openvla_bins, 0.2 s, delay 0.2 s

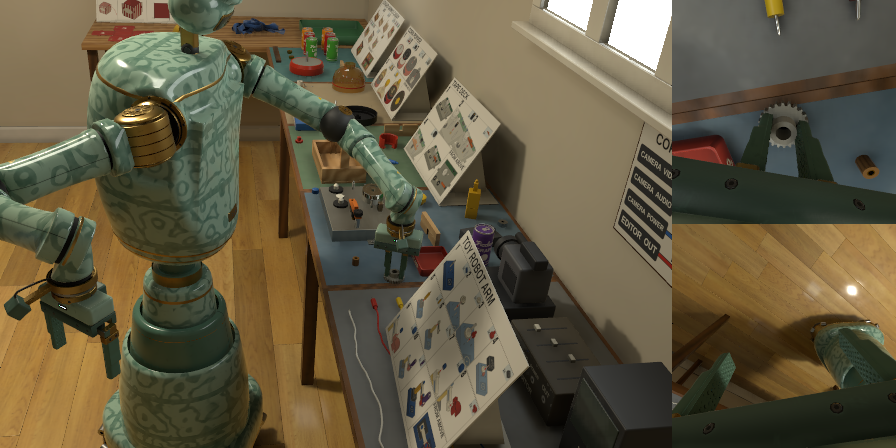R -389 202 1083, -5 86 50, -85 -30 43, 110. L 147 121 1747, -6 86 51, -97 -18 19, 25. Base. Camera 982, 6 -87 -50

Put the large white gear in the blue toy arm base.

128 128 128 128 128 128 255 126 111 122 128 128 128 44 128 128 128
